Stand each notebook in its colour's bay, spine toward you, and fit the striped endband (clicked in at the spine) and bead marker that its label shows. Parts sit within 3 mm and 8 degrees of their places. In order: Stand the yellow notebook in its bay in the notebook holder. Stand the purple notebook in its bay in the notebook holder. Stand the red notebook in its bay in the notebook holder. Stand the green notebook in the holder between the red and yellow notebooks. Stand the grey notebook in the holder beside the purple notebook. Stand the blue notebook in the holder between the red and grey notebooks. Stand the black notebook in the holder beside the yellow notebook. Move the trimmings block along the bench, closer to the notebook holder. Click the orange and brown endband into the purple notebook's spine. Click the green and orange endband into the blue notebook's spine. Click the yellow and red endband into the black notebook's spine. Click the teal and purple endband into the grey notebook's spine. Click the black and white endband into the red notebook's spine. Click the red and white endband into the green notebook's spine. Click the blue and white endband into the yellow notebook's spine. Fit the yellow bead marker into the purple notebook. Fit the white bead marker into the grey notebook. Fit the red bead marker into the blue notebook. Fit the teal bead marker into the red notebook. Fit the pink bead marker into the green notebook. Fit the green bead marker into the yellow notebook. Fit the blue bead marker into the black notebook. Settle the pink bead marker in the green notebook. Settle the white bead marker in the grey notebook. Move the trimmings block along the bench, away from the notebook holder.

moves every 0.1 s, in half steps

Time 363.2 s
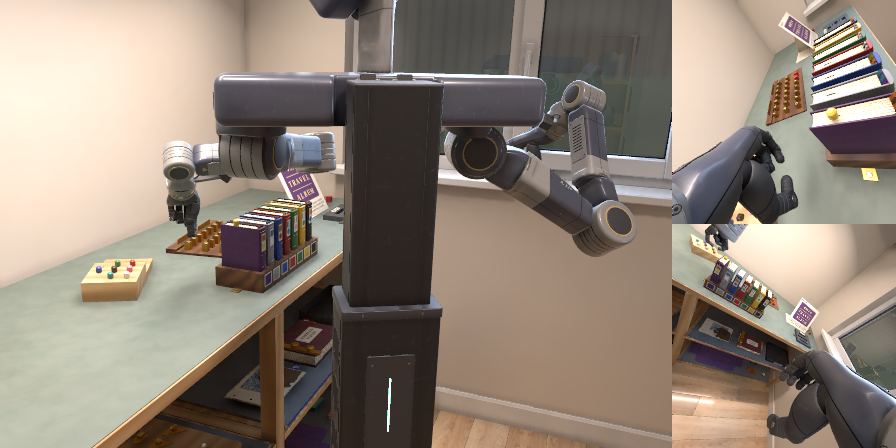C516 R613568616498599514428489569050t515514624i521579625m504579625r487580622l473582609e635578544 L417607613500600503513503401009t518470607i518436608m507456573r490459562l478460557e489553604

L422524468497536500500m500500501r500500502
L420524469497536500500r500500502
L420524469500536500500l501500501e380524496
L420524469500536500500e386518487
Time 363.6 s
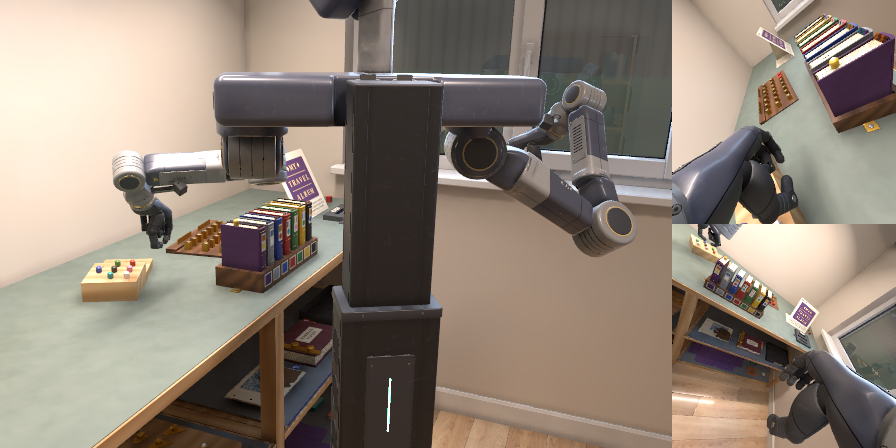C516 R613568616498599514428489569050t515514624i521579625m504579625r487580622l473582609e635578544 L400612607500600502485502401009t518470607i518436608m507456574r490459565l478461559e461561606

L419524467498536501500r500501501e393520476
L422528471498534501500e402522468
L431532474498532501500e415520465
L457538482500522500500e448518473
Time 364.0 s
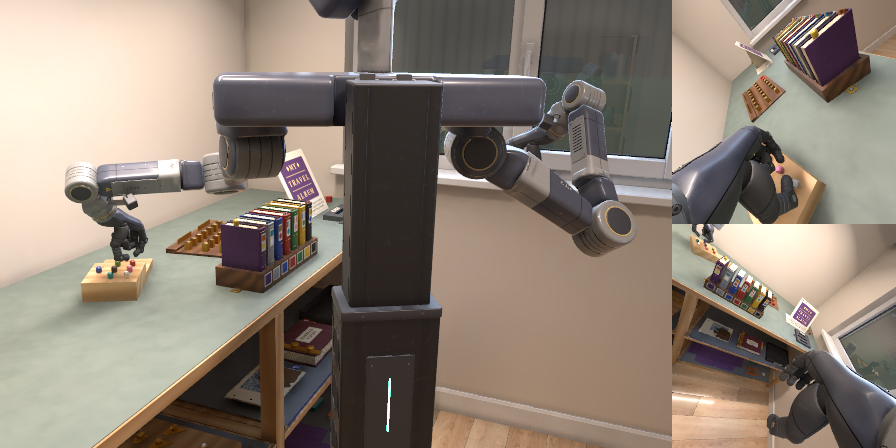C516 R612568616498599514428489569050t515514624i521579625m504579625r487580622l473582609e635578544 L383619601501600500460500408009t518470607i518436608m507456574r490460566l479461560e440565599

L484540492501512502500e481518484
L499526498
hold
L502500499500500500500
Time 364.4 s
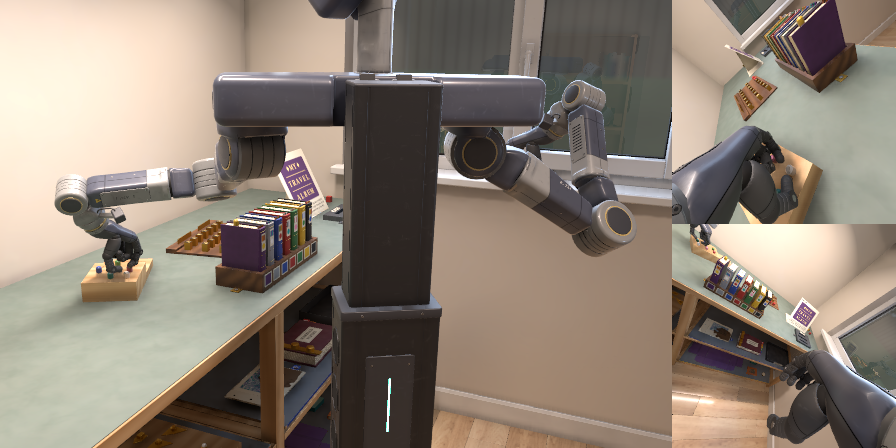C516 R612568616498599514428489569050t515514624i521579625m504579625r487580622l473582609e635578544 L381624600500600500455500411009t518470607i518436608m507456574r490460566l479461560e437568597

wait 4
L502498499
hold
hold
hold
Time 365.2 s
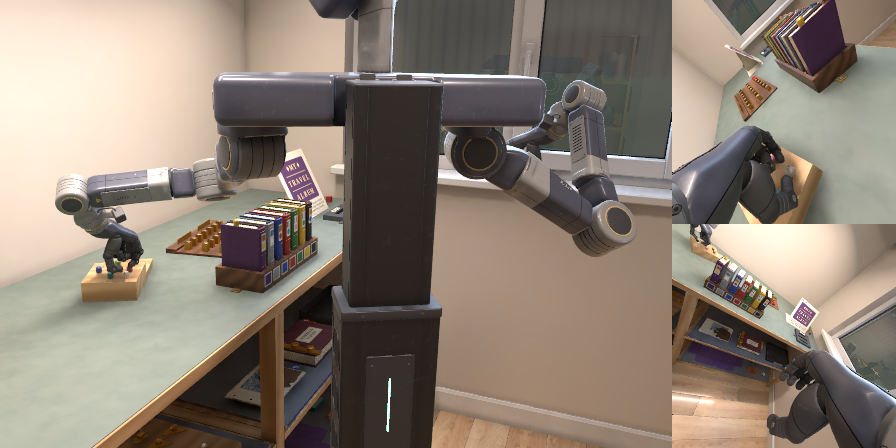C516 R612568616498599514428489569050t515514624i521579625m504579625r487580622l473582609e635578544 L381624600500600500455500411009t518470607i518436608m507456574r490460566l479461560e437568597

L500508500
L500518500
L500520500
L499516498
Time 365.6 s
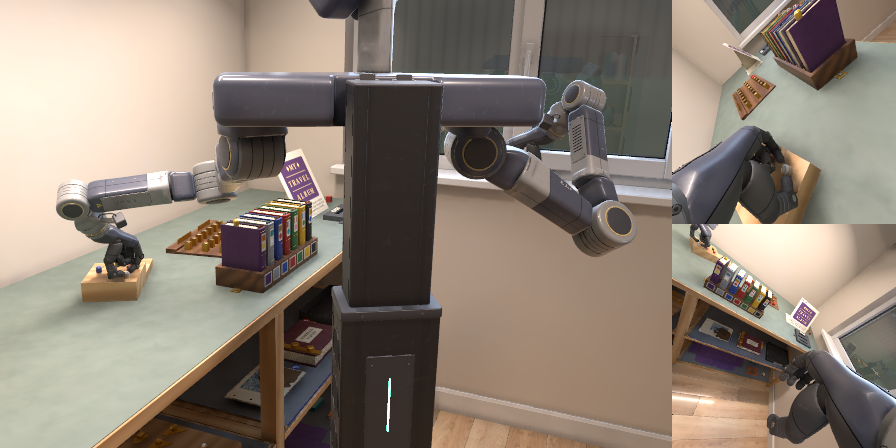C516 R612568616498599514428489569050t515514624i521579625m504579625r487580622l473582609e635578544 L381628601500600500455500411009t518470607i518436608m507456574r490460566l479461560e437569597

L500512497
L500506497
hold
Lt499496500i500505500
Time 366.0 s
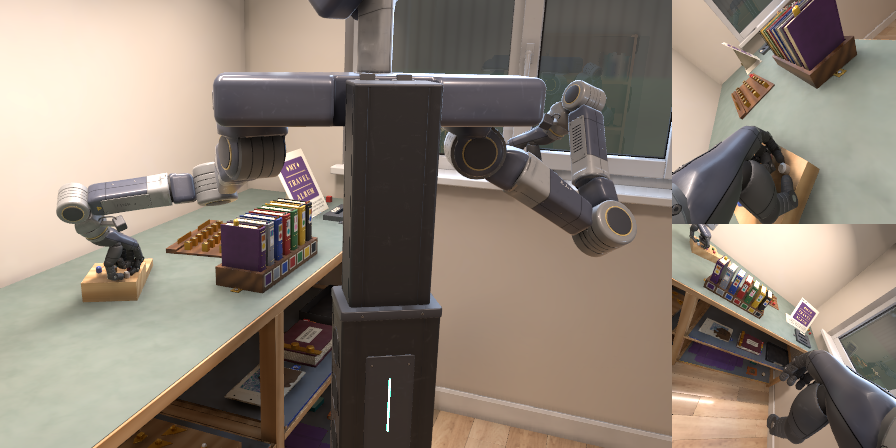C516 R612568616498599514428489569050t515514624i521579625m504579625r487580622l473582609e635578544 L381629600500600500455500411009t518470607i518436608m507456574r490460566l479461560e437570596

Lt500495500
Li501505500
L500500497i501506500
Lt500502499i500502499
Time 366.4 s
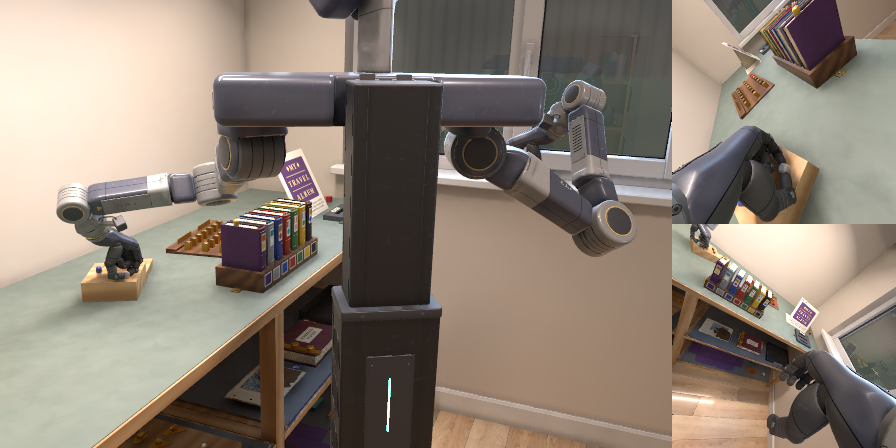C516 R612568616498599514428489569050t515514624i521579625m504579625r487580622l473582609e635578544 L381629600500600500455500411003t518467607i518441609m507456574r490460566l479461560e437570596

Lt500500498i500503498m500500499r500500499l500500499
Lt501496497i501504497m500500497r500500497l500500497
hold
Lt501494498i501505498m500500497r500500497
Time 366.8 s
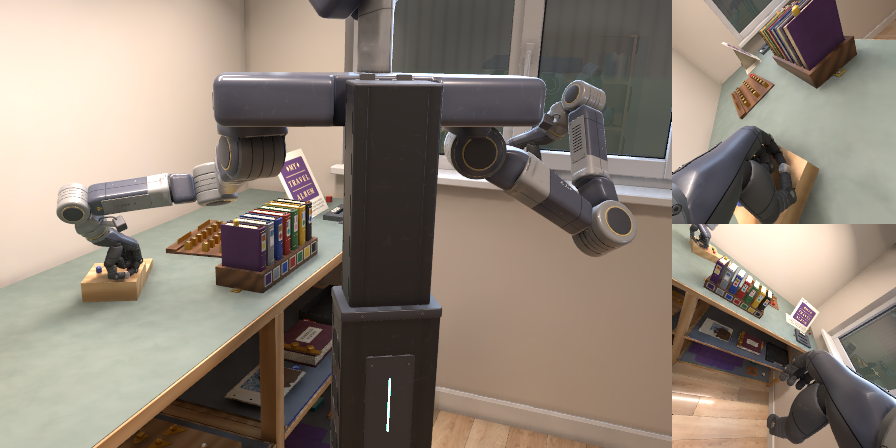C516 R612568616498599514428489569050t515514624i521579625m504579625r487580622l473582609e635578544 L381629600500600500455500411002t518466605i519442608m507456571r490460563l479461557e437570596

Li501506498m500500497r500500497l501499498
Lt500495498m500500497l501499498
Li501506497m500500497r500500497l501499498
Lt500494498m500500497r500500497l500500498
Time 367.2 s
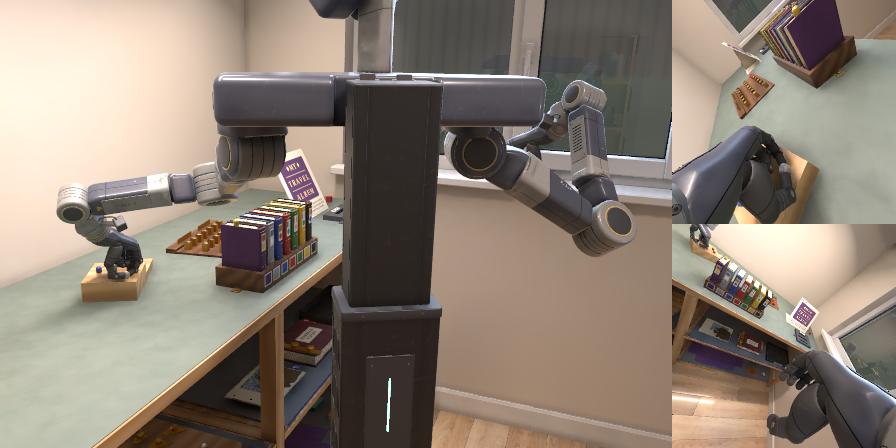C516 R612568616498599514428489569050t515514624i521579625m504579625r487580622l473582609e635578544 L381629600500600500455500411002t518466606i519442608m507456567r490460560l479460555e437570596

Lm500500497l500500498
L499496498m500500497r500499498l500500498
L499492498
L499486498m500499498r500499498l500499498
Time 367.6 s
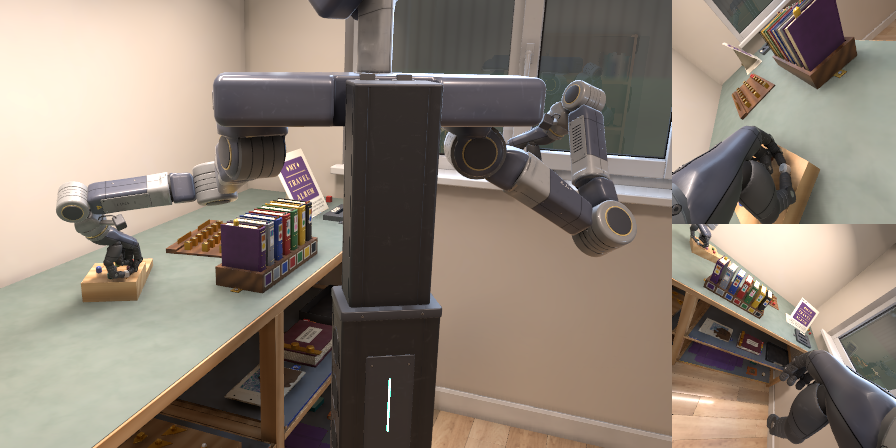C516 R612568616498599514428489569050t515514624i521579625m504579625r487580622l473582609e635578544 L381628600500600500455500411002t518466606i519442608m507456564r490459558l479459552e437570596

L500478497
L502460499500494500500
L507444502500486500500r499498499e513472518
L532436514500478500500e545466531
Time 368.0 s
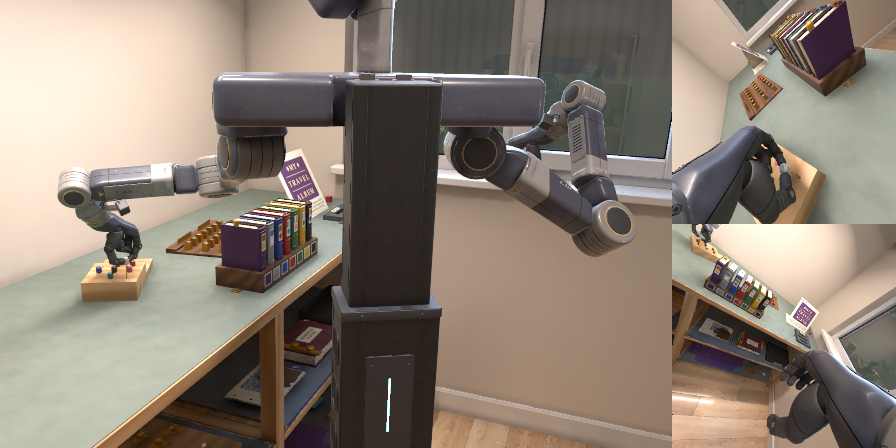C516 R612568616498599514428489569050t515514624i521579625m504579625r487580622l473582609e635578544 L382619601500600500462500408002t518466606i519442608m507455563r490458556l478459551e438566598

L563436528500470500500e581466540
L580442538501466502500e604466538
L588448542503464500500e618466530
L588452542502464499500e627466518
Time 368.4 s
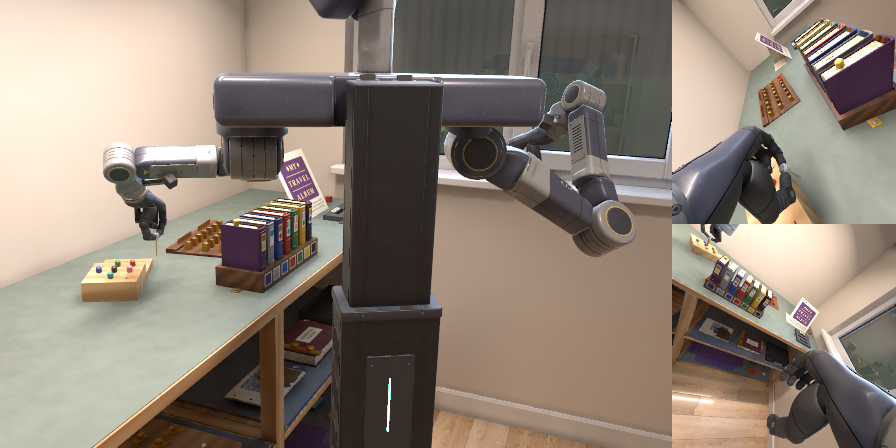C516 R613568616498599513428489569050t515514624i521579625m504579625r487580622l473582609e635578544 L400606610499600502487501401002t518466606i519442608m507455563r490457556l478459551e460559606

L587454541502464499500e632464505
L587452541500464500500e638464488
L587452541500464500500e643466472
L588452542502464499500
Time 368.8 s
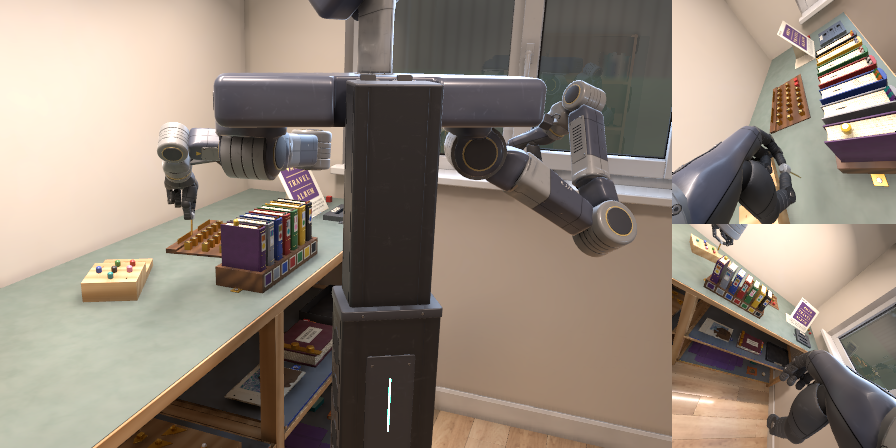C516 R613568616498599514428489569050t515514624i521579625m504579625r487580622l473582609e635578544 L419596619499600502515502401002t518466606i519442608m507455563r490457556l478459551e490551604

L588452542502464499500
L585452542500464500500
L585452542501464502500e614484412
L582460541503464500500e596490410
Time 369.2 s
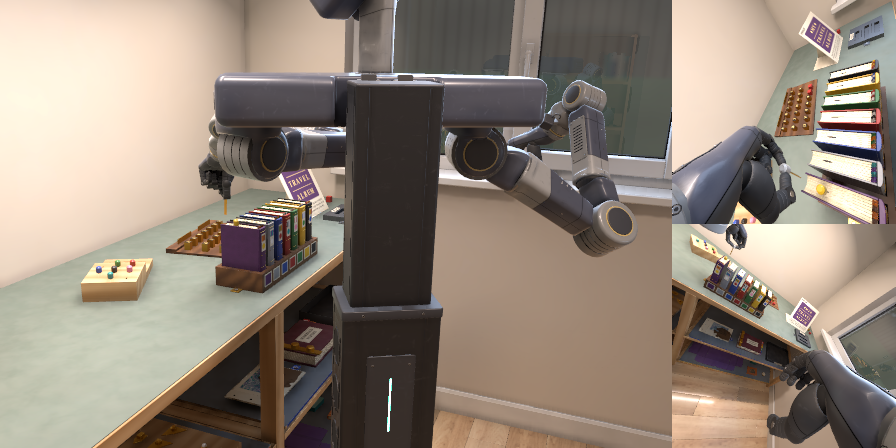C516 R613568616498599513428489569050t515514624i521579625m504579625r487580622l473582609e635578544 L438586629498600502541503409002t518466606i519442608m507455563r490457556l478459551e518547588

L574472537503466500500e570502419
L547502523502476499500
L517528510502486499500
L500526500
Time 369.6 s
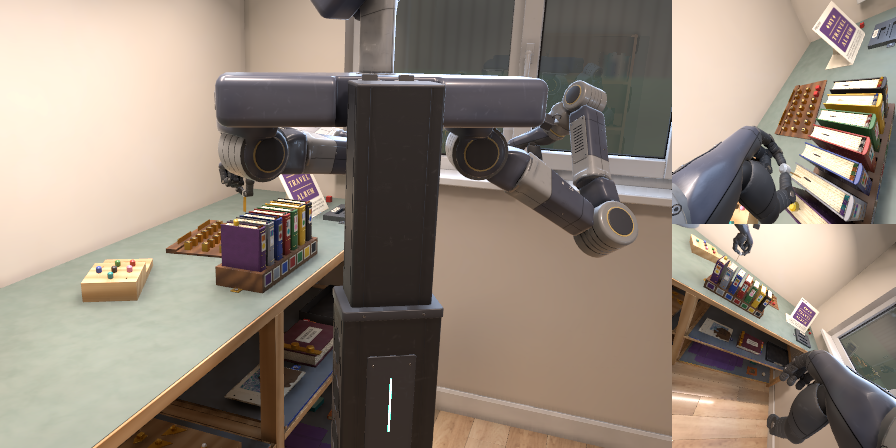C516 R613568616498599514428489569050t515514624i521579625m504579625r487580622l473582609e635578544 L447587634497600503555504416002t518466606i519442608m507455563r490457556l478459551e528550576

L497508500500498500500
hold
hold
L499500496
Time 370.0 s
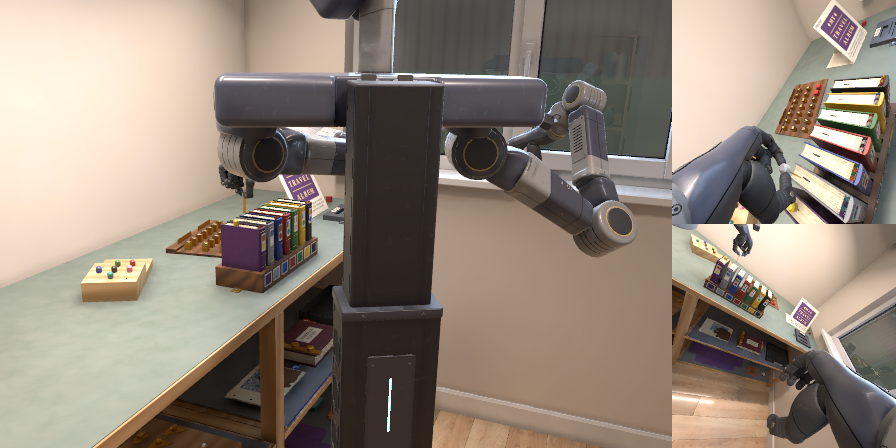C516 R613568616498599514428489569050t515514624i521579625m504579625r487580622l473582609e635578544 L447587634497600503555504417002t518466606i519442608m507455563r490457556l478459551e528551575

hold
hold
hold
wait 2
L498510497502500496500
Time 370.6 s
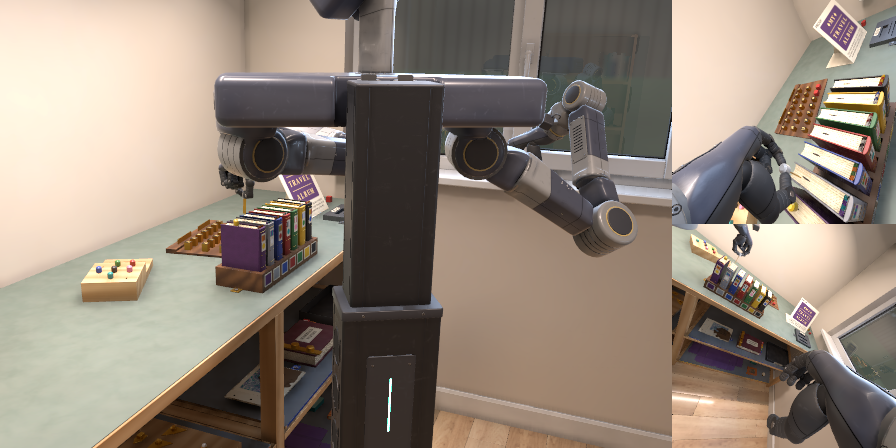C516 R613568616498599514428489569050t515514624i521579625m504579625r487580622l473582609e635578544 L447588634498600503555504417002t518466606i519442608m507455563r490457556l478459551e528551575

L498522497504500492500
L498522497
L498518497
L498514497
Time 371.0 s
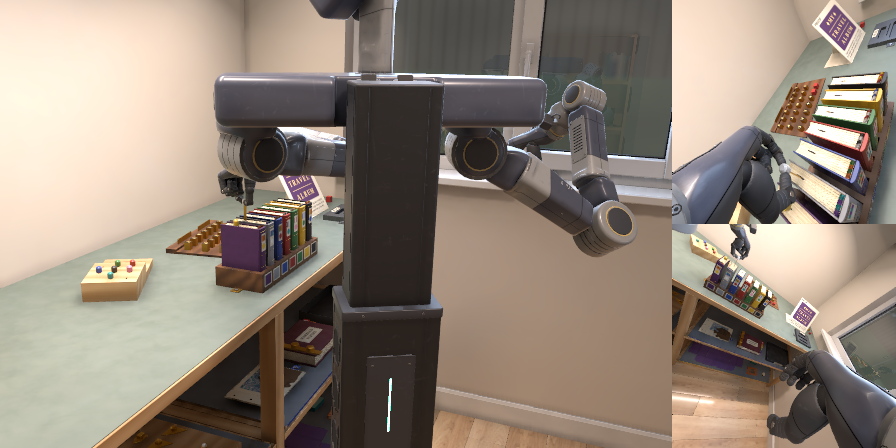C516 R613568616498599514428489569050t515514624i521579625m504579625r487580622l473582609e635578544 L447593634501600504555503417002t518466606i519442608m507455563r490457556l478459551e527553576

L498512497
L498508497
hold
hold
hold
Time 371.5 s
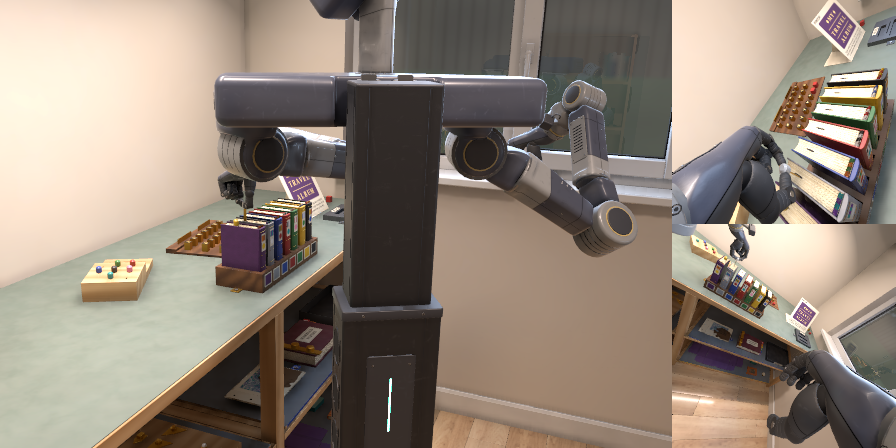C516 R613568616498599514428489569050t515514624i521579625m504579625r487580622l473582609e635578544 L447594633501600504555503417002t518466606i519442608m507455563r490457556l478459551e527554575

L499508498
L499518498
L499526498e499512496
L498528497t502495498e499512496
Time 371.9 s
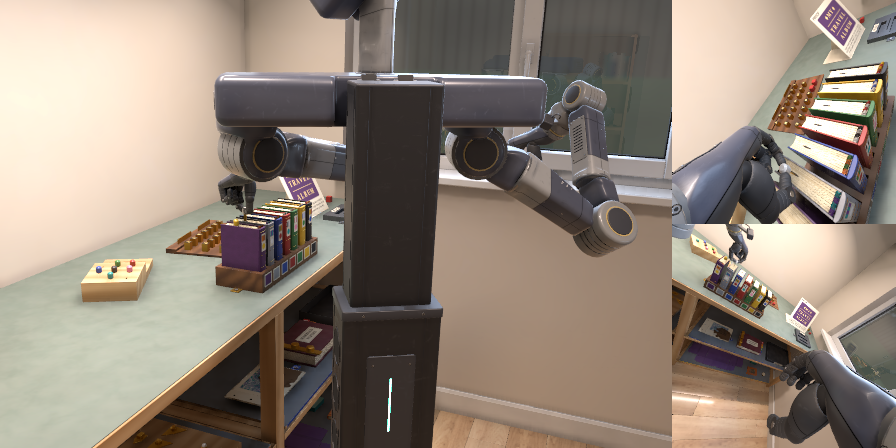C516 R613568616498599514428489569050t515514624i521579625m504579625r487580622l473582609e635578544 L447598634501600504555503417002t518466606i519442608m507455563r490457556l478459551e527556575

L498524497e499512496
L499518498e499512496
L499512498e500506497
L499508498t500496498i500505497
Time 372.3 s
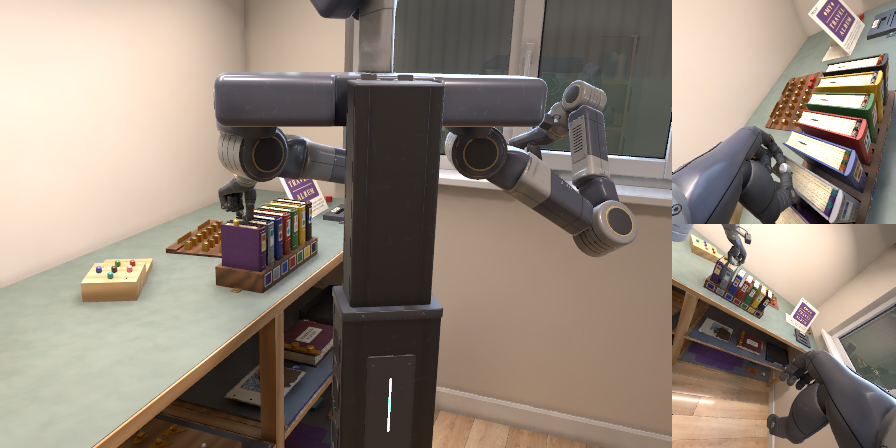C516 R613568616498599514428489569050t515514624i521579625m504579625r487580622l473582609e635578544 L447602634501600504555503417002t519466606i519442608m507455563r490457556l478459551e527558574

Lt500499499i500502499
Lt500501500i500499500
Lt500503501i500498500
Lt500504501i500497500
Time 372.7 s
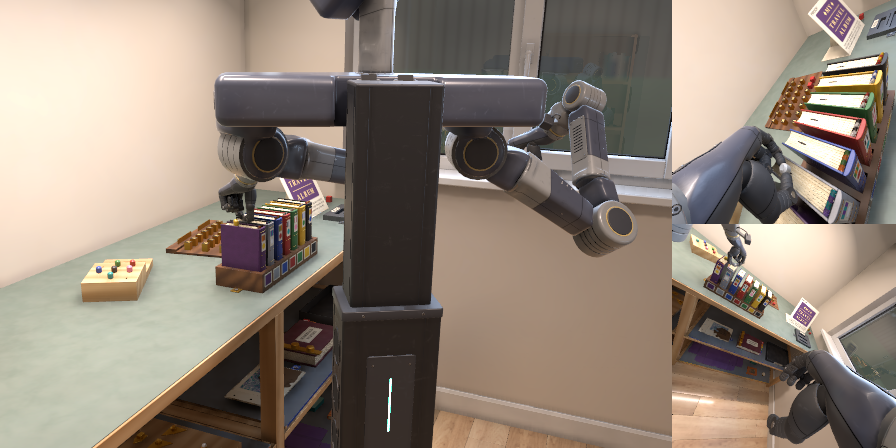C516 R613568616498599514428489569050t515514624i521579625m504579625r487580622l473582609e635578544 L447602634501600504555503417005t519468606i518440608m507455563r490457556l478459551e527558574

Lt500504501i500497500
Lt500503500i500498500
hold
Li500499500
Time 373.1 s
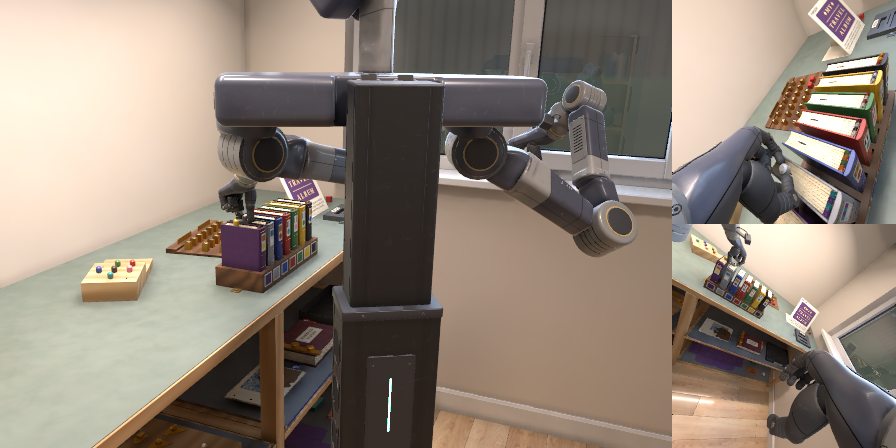C516 R613568616498599514428489569050t515514624i521579625m504579625r487580622l473582609e635578544 L447602634501600504555503417008t519470606i518439608m507455563r490457556l478459551e527558574

hold
Li500498500
hold
Lt499502500
L498496497t499503500i500497501
L495476496500506500500
L486460495500514500500t498503500
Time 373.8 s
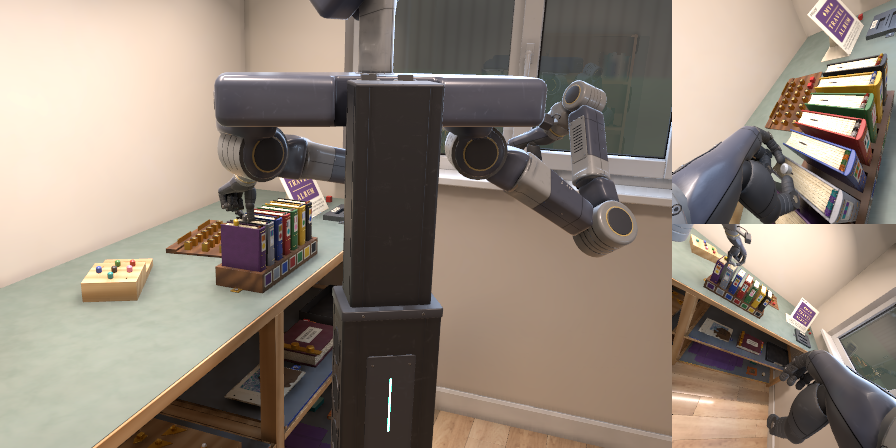C516 R613568616498599514428489569050t515514624i521579625m504579625r487580622l473582609e635578544 L447600634501600504554503416011t519472606i518436608m507455563r490457556l478459551e527557575

L459476491500524500500t499499500i499499500m500501504r500502503l501502502
L429502485500532500500t499498500m500500506r500502506l500502505e433502578
L411520483500536500500m500500506r500501505l501502505e406512588
L408528483498536501500i500501499m500500506r500500503l500501503e393518581
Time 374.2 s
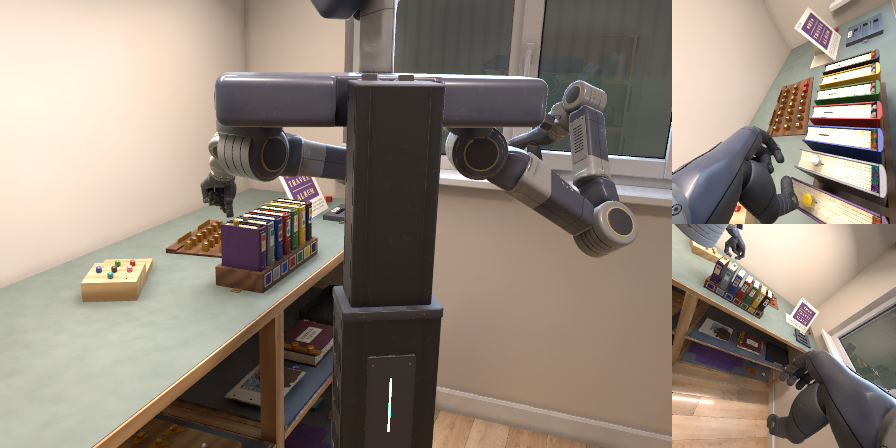C516 R613568616498599514428489569050t515514624i521579625m504579625r487580622l473582609e635578544 L434599631501600504534503406011t518471606i517435608m507456568r490459561l478461555e513557590

L409530480498536501500t500499500m500501505r500500502l500500502e382522569
L410528482500536500500r500500502l500500502e376520558
L410528482500536500500m499500502r500500502e374516545
L410530482498538501500r500500502l501500502e374516530
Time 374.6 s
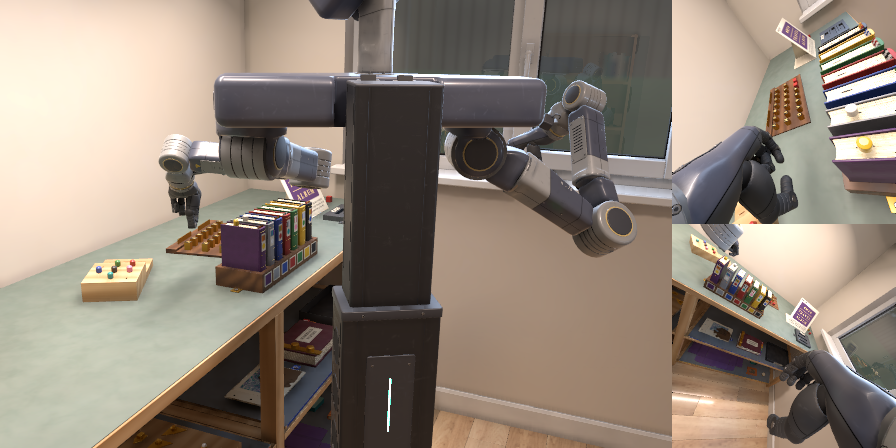C516 R613568616498599514428489569050t515514624i521579625m504579625r487580622l473582609e635578544 L414606628501600502507502400009t518470606i518436607m506457573r490459563l478461558e487562603

L409530480498538501500m500500501r500500502
L409530480500536500500r500500502
L409530480501534502500l500500501
L408530483500534503500e382506485
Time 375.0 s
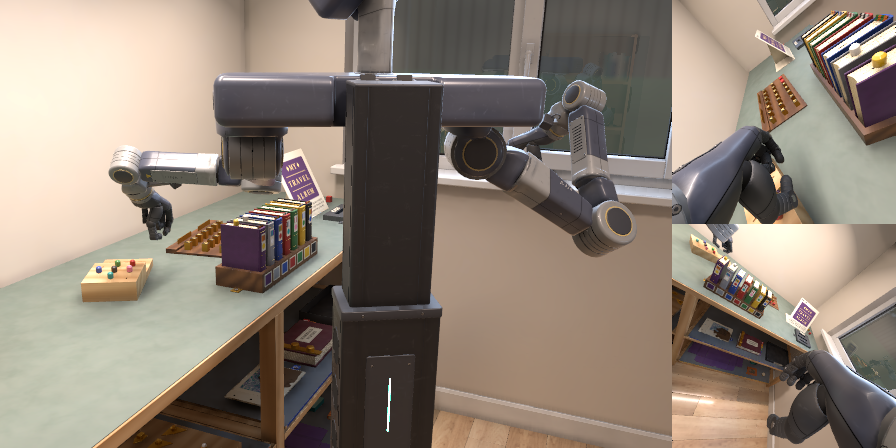C516 R613568616498599514428489569050t515514624i521579625m504579625r487580622l473582609e635578544 L395612624501600501479501402009t518470606i518436607m506457574r490459565l479461559e459566604

L413532482498534501500e386500477
L421536483500532500500
L452542488501524502500
L482542496501514502500
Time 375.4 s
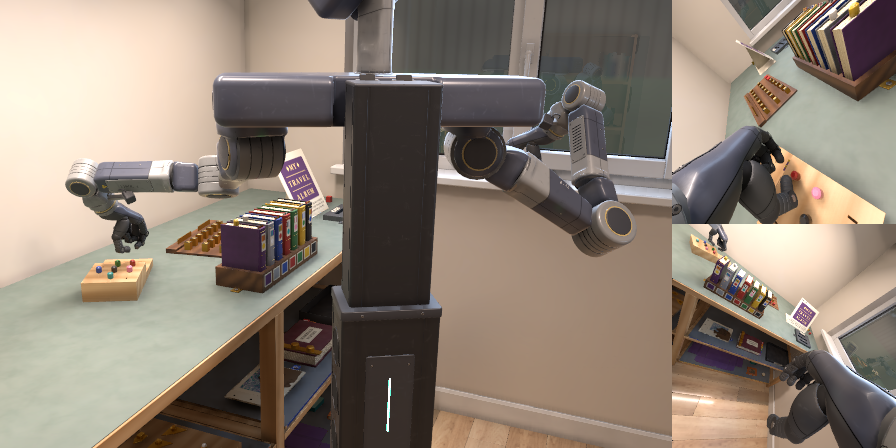C516 R612568616498599514428489569050t515514624i521579625m504579625r487580622l473582609e635578544 L379621621501600500457500410009t518470606i518436607m507457574r490459566l478461560e438567598

L500524500
L503506500
L502500499
hold
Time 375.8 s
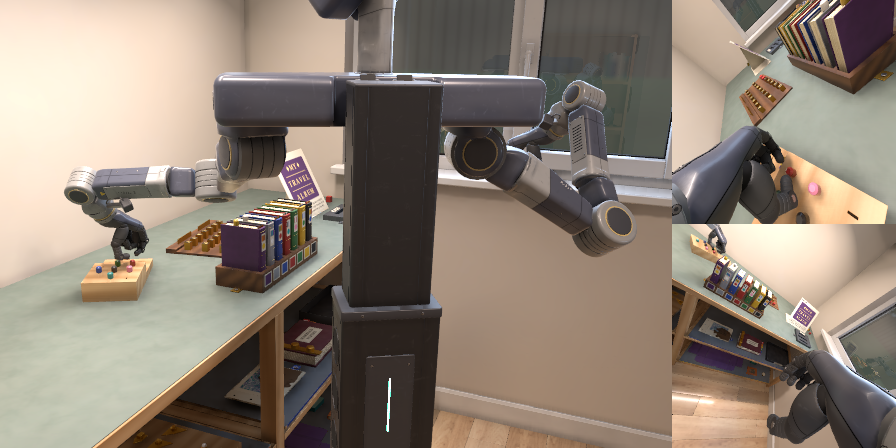C516 R613568616498599514428489569050t515514624i521579625m504579625r487580622l473582609e635578544 L379624621500600500455500411009t518470606i518436607m507457574r490459566l478461560e437569597

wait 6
L502498499
hold
hold
hold
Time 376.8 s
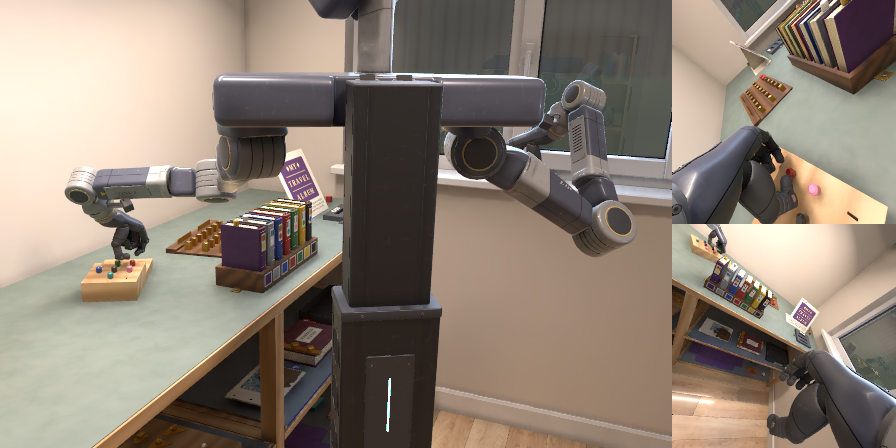C516 R612568616498599514428489569050t515514624i521579625m504579625r487580622l473582609e635578544 L379624621500600500455500411009t518470606i518436607m507457574r490459566l478461560e438569597

L500508497
L500518497
L500520497
L499516498
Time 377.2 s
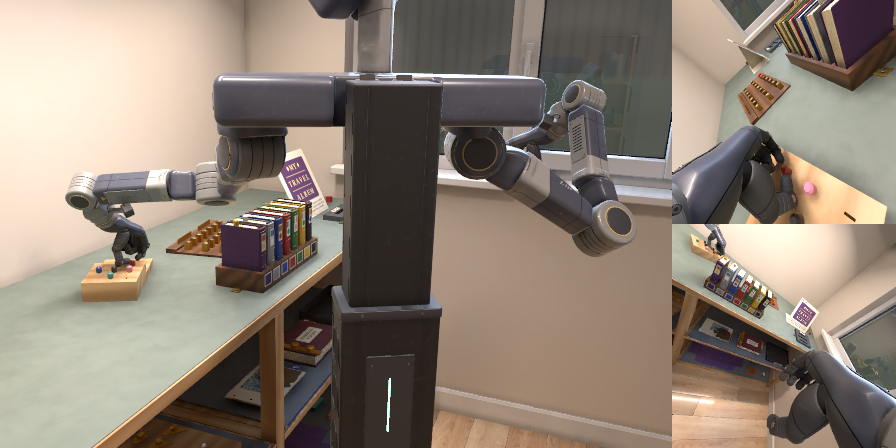C516 R612568616498599514428489569050t515514624i521579625m504579625r487580622l473582609e635578544 L379628621501600500455500411009t518470606i518436607m507457574r490459566l478461560e438570596

L499512498
hold
L500502497
Lt500496500i500504500
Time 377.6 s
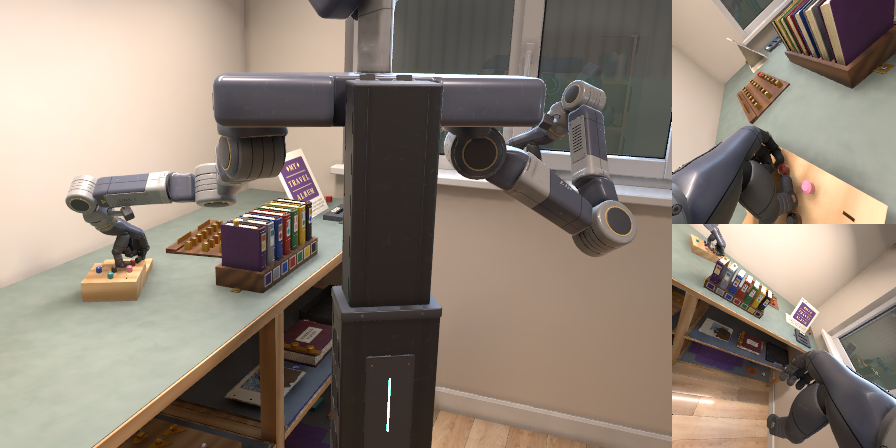C516 R612568616498599514428489569050t515514624i521579625m504579625r487580622l473582609e635578544 L379629621500600500455500411009t518470606i518436607m507457574r490459566l478461560e437571596

Lt500495500
Li501505500
Li501505500
Lt500503500i500501500
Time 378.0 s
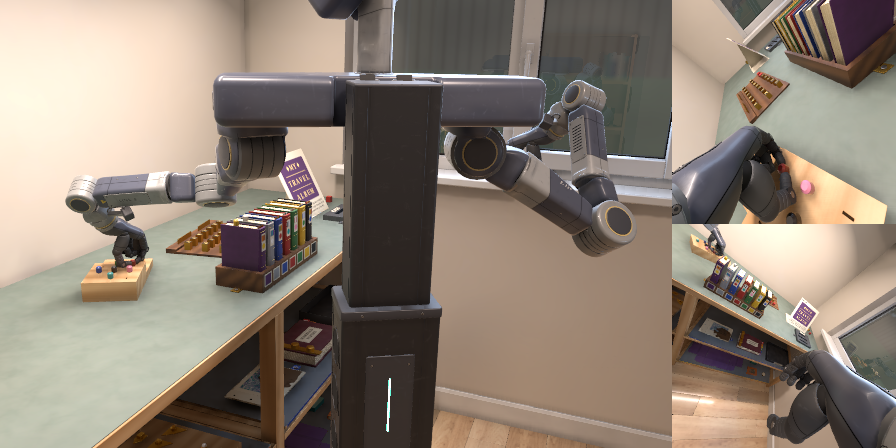C516 R612568616498599514428489569050t515514624i521579625m504579625r487580622l473582609e635578544 L379629621500600500455500411003t517466607i519441608m507457574r490459566l478461560e437571596

Lt500500499i500501499m500500499l501500499
Lt500497498i500503498m500500497r500500497l501500497
Lt501495497i501505497
Lt501496498m500500497r500500497
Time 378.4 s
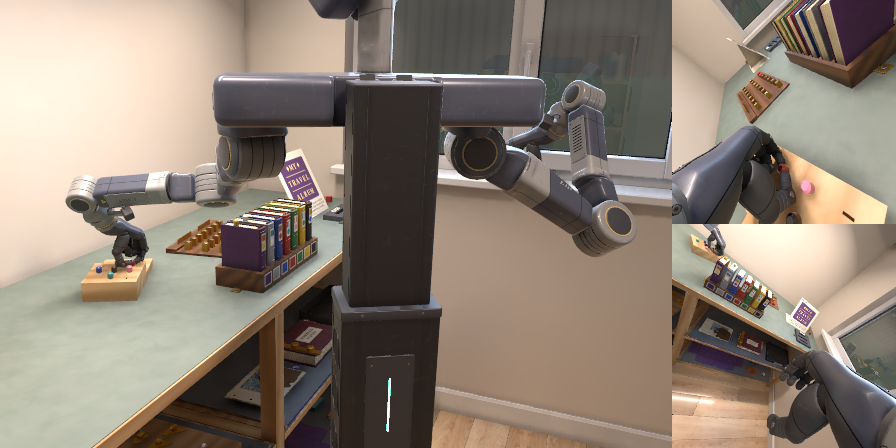C516 R612568616498599514428489569050t515514624i521579625m504579625r487580622l473582609e635578544 L379629621500600500455500411002t518466605i518442607m507457571r490459563l479461557e437571596

Lt501495498i501506498m500500497r500500497l501500497
Lm500500497
Lm500500497r500500497
Lt500495498m500500497r500499497l500500498
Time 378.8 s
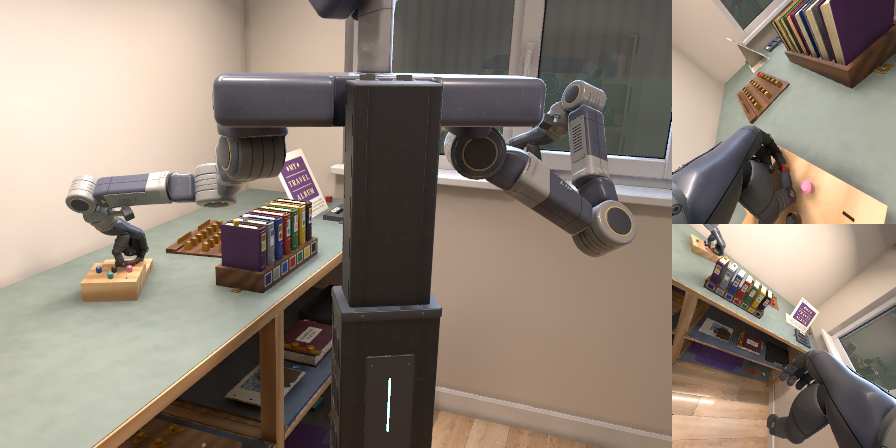C516 R612568616498599514428489569050t515514624i521579625m504579625r487580622l473582609e635578544 L379629621500600500455500411002t518466606i518442608m507456568r490460560l479461554e437571596

Lm500500497l500500498
L500496497
L500492497m500500497r500499498l500499499
L500486500
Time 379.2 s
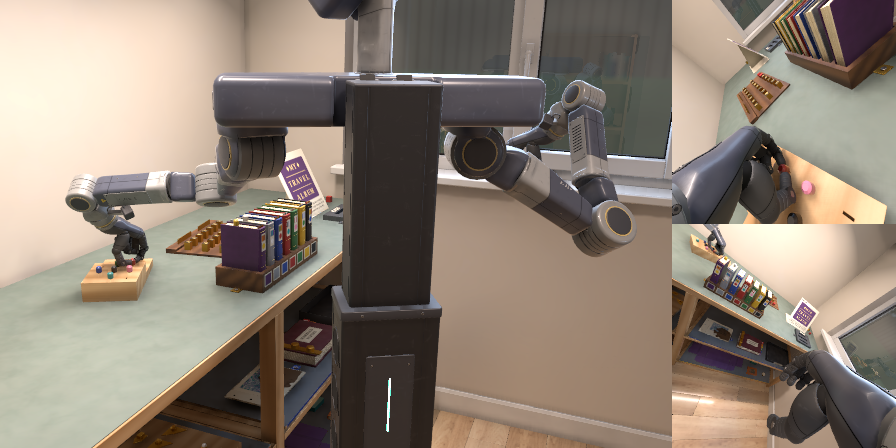C516 R612568616498599514428489569050t515514624i521579625m504579625r487580622l473582609e635578544 L379628621501600500455500411002t518466606i518442608m507456564r490458557l479460552e438571596

L500478500
L500462497500496500500i501506497m500499499r499499499l500499499e508480511
L504448499500490500500e516472518
L528440507500480500500
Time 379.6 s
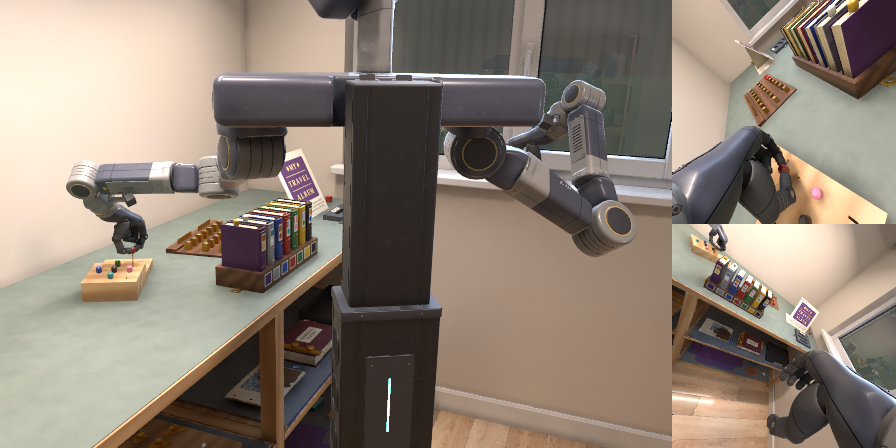C516 R612568616498599514428489569050t515514624i521579625m504579625r487580622l473582609e635578544 L380619622500600500460500408002t518466606i518442608m507456563r490457556l478459551e439567599

L555440514501472502500
L575446522501470502500
L585452525500470500500e609484524
L588456525502468499500e613480516
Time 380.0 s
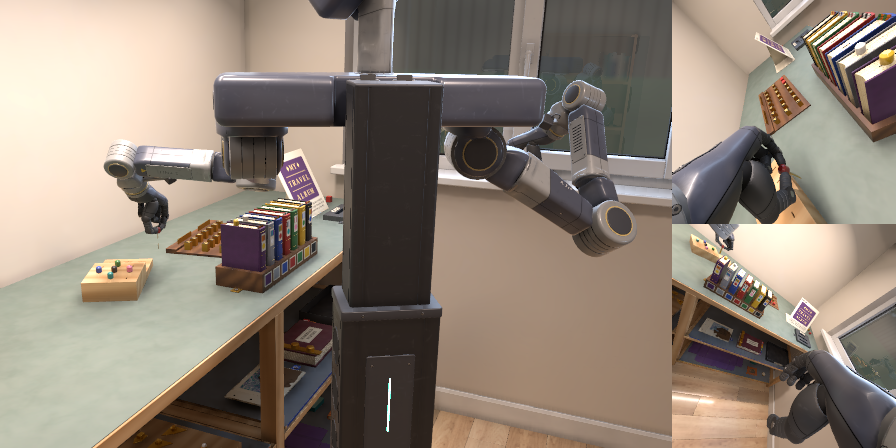C516 R613568616498599514428489569050t515514624i521579625m504579625r487580622l473582609e635578544 L396608627499600501482501402002t518466606i518442608m507456563r490457556l478459551e459564605

L585458525502466499500e615480505
L585458525500468500500e617482494
L585456525500468500500e619484483
L585456525500468500500e616484472
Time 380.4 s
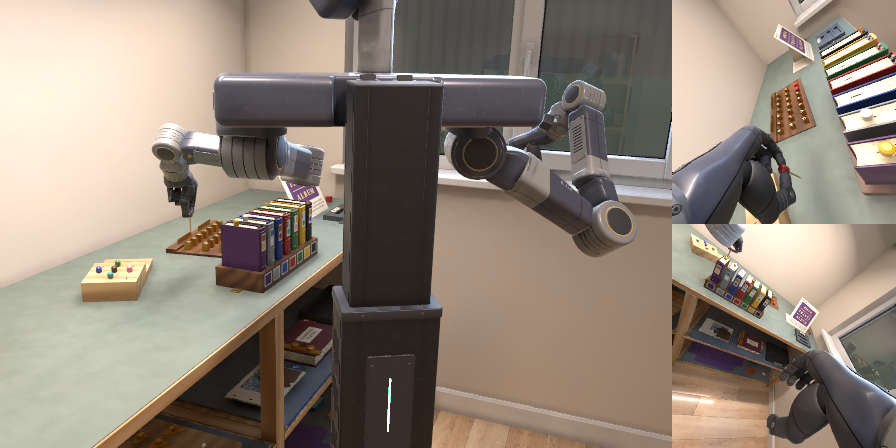C516 R613568616498599514428489569050t515514624i521579625m504579625r487580622l473582609e635578544 L415598633499600502508502400002t518466606i518442608m507456563r490457556l478459551e485560604

L585456525502468499500e609482463
L585458525502468499500e606484452
L583458526500468500500e602486443
L583458526500468500500e588492438
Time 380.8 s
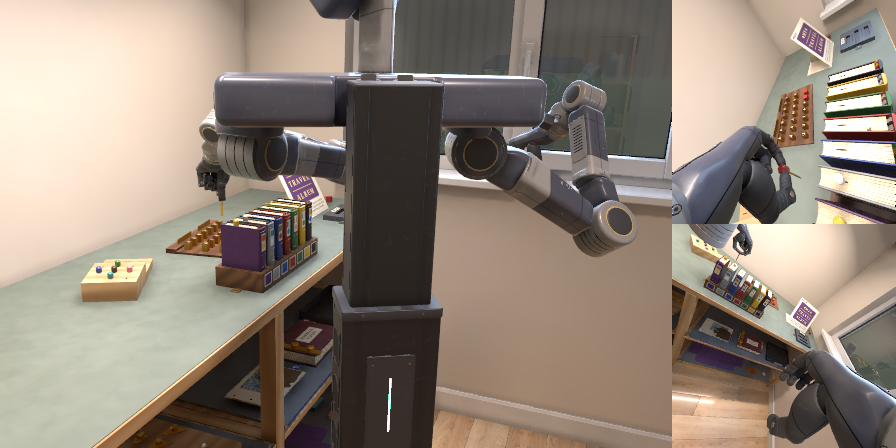C516 R613568616498599513428489569050t515514624i521579625m504579625r487580622l473582609e635578544 L435589639498600502531502405002t518466606i518442608m507456563r490457556l478459551e509556593

L583458526503468500500e576494435
L579468524503468500500e564500436
L570482521502470499500e549504445
L541506512500478500500e527514463
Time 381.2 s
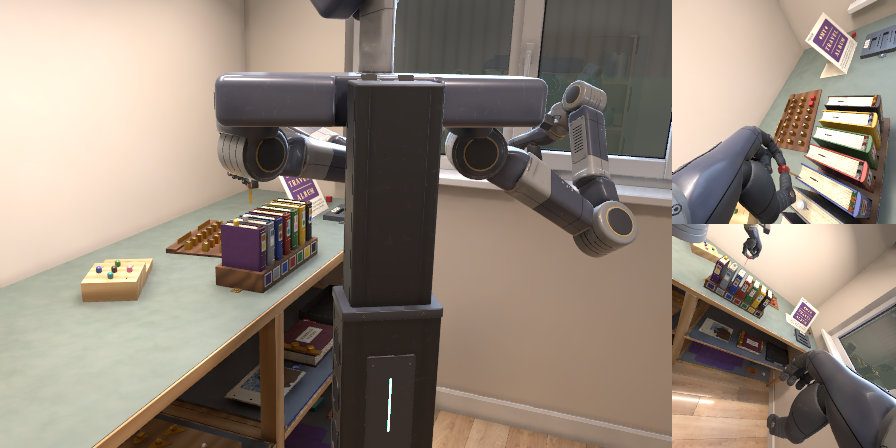C516 R613568616498599514428489569050t515514624i521579625m504579625r487580622l473582609e635578544 L451584644498600503552504415002t518466606i518442608m507456563r490457556l478459551e524556580

L514526505500488500500e510518480
L500524500e501514492
hold
hold
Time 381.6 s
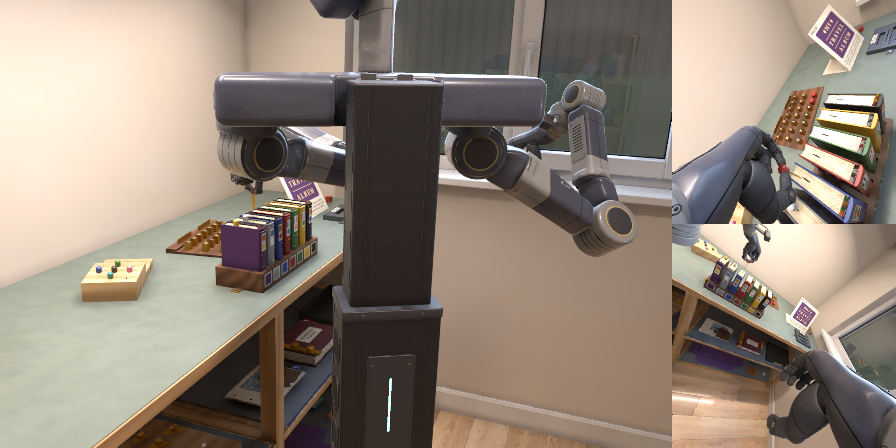C516 R613568616498599514428489569050t515514624i521579625m504579625r487580622l473582609e635578544 L452587645497600503555504416002t518466606i518442608m507456563r490457556l478459551e525559577

hold
hold
hold
hold
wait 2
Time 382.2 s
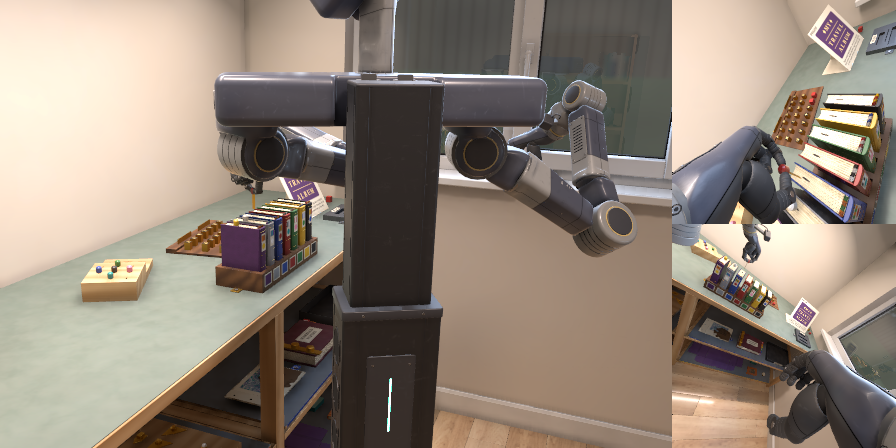C516 R613568616498599514428489569050t515514624i521579625m504579625r487580622l473582609e635578544 L452587644497600503555504416002t518466606i518442608m507456563r490457556l478459551e525559577

hold
L498500497
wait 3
L498510497500498497500
L499522498
L499524498500500497500
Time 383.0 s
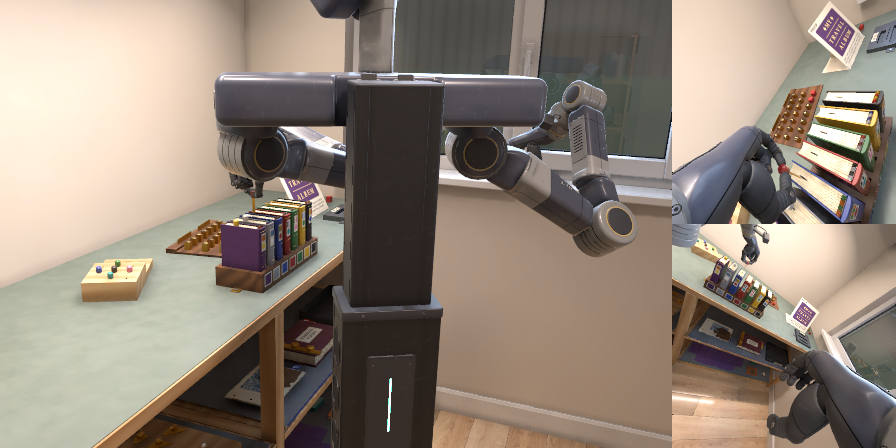C516 R613568616498599514428489569050t515514624i521579625m504579625r487580622l473582609e635578544 L452591645499600503555503417002t518466606i518442608m507456563r490457556l478459551e525560577

L499518498
L498514497
L498512497
hold
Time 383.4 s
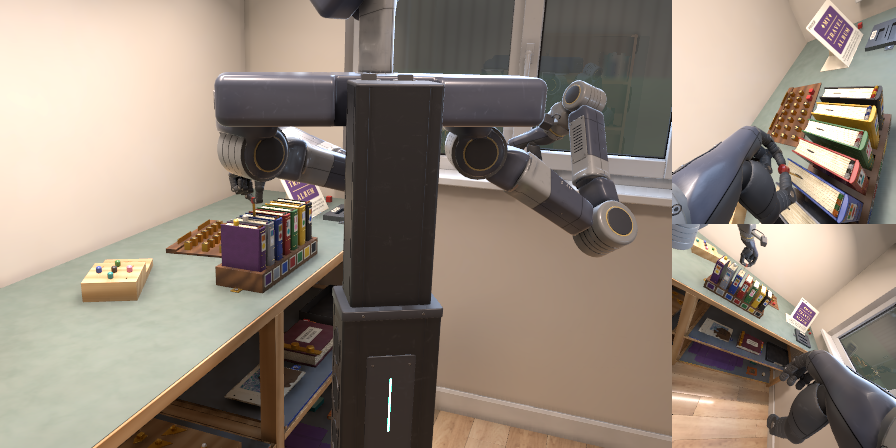C516 R613568616498599514428489569050t515514624i521579625m504579625r487580622l473582609e635578544 L452594644499600503555503417002t518466606i518442608m507456563r490457556l478459551e524562576

L499502498
hold
hold
L498508497
L498518497
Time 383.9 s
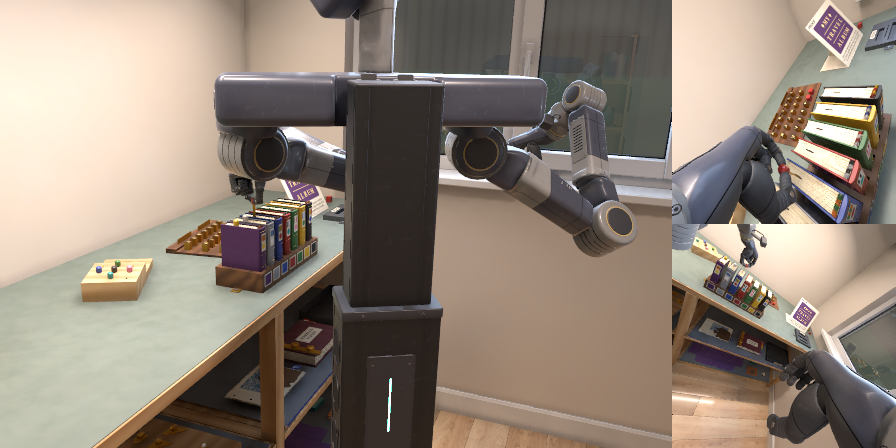C516 R613568616498599514428489569050t515514624i521579625m504579625r487580622l473582609e635578544 L452595645499600503555503417002t518466606i518442608m507456563r490457556l478459551e524563576

L498526497
L499528498
L499524498
L499518498e502504496
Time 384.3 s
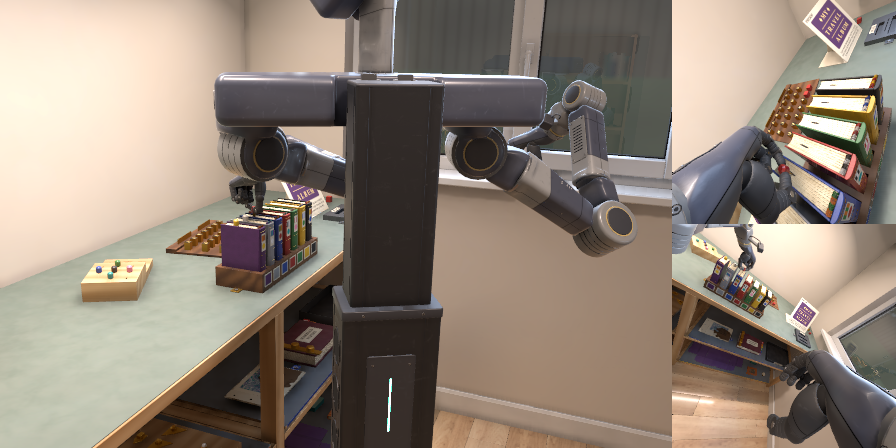C516 R613568616498599514428489569050t515514624i521579625m504579625r487580622l473582609e635578544 L452600645500600503555503417002t518466606i518442608m507456563r490457556l478459551e524566574

L498512497
L498506497t500496498i501505497l500499500
Lt500499499i500502499
Lt500501500i500499500l500501500
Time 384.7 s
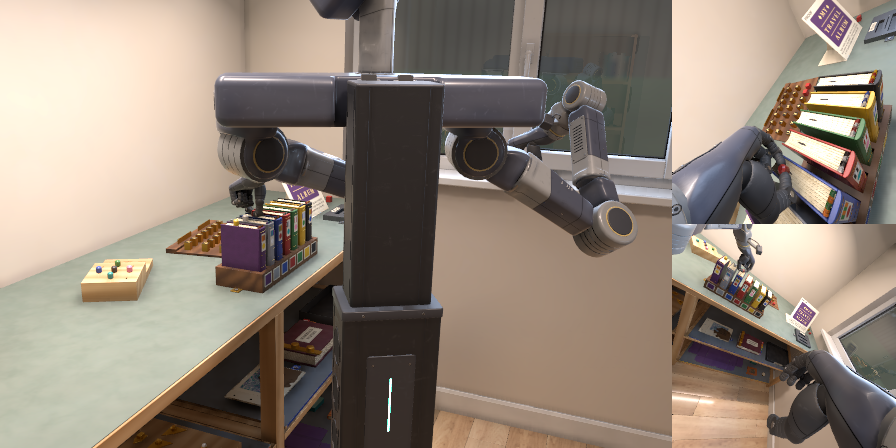C516 R613568616498599514428489569050t515514624i521579625m504579625r487580622l473582609e635578544 L452602645499600503555503417002t518466606i518442608m507456563r490457556l478458551e524567574

Lt500503500i500498500l500501500
Lt500504501i500497500
hold
Lt500501500
